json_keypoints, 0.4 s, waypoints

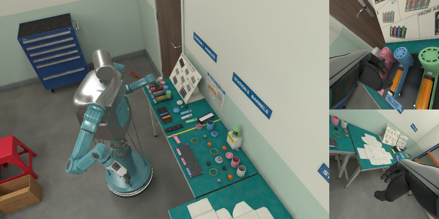R 287 -521 330, 1 0 -100, 91 -42 1, 38, tips 15 20 125, 21 73 125, 4 73 125. L 249 542 75, 0 2 -100, -4 -100 -2, 24, tips 15 -27 124, 21 -66 125, 4 -66 125. Base. Camera 712 -1126 1536, -17 68 -71, 98 17 -7
{"right": {"points": [286.5, -521.2, 450.3, 261.1, -508.7, 330.1, 313.7, -533.3, 330.5], "thumb": [15.1, 20.3, 124.5], "index": [21.3, 73.4, 125.5], "middle": [4.4, 73.5, 124.9]}, "left": {"points": [248.6, 540.0, 195.3, 247.8, 520.0, 74.9, 249.4, 564.0, 75.7], "thumb": [15.2, -27.1, 124.0], "index": [20.8, -66.1, 125.1], "middle": [4.5, -66.1, 124.9]}, "base": [0.0, 0.0, 0.000]}

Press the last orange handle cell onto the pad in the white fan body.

{"right": {"points": [286.4, -520.9, 450.1, 261.0, -508.4, 329.9, 313.7, -533.0, 330.2], "thumb": [15.5, 19.5, 124.6]}, "left": {"points": [268.5, 491.2, 194.5, 259.7, 474.4, 74.0, 280.4, 513.5, 75.2], "thumb": [15.3, -26.8, 124.0], "index": [20.8, -66.2, 125.1], "middle": [4.5, -66.2, 124.8]}, "base": [0.2, 0.1, 0.000]}
